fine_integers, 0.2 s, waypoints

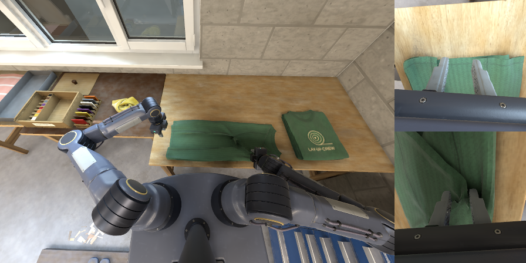R 315 -340 789, 57 -4 -82, -82 6 -57, 26. L 440 180 863, 0 0 -100, 97 -22 0, 33. Base. Head -2 61. Camera 37 -3 1583, 48 -2 -87, -4 -100 0
31505,-34016,78904,-18154,19499,-6111,2602,44048,18024,86310,-24562,-19545,17,3340,0,0,0,-423,10636

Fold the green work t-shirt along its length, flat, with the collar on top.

31515,-34043,79044,-18267,19619,-5950,2615,44035,18014,86316,-24565,-19547,21,3340,2,-3,1,-440,10632
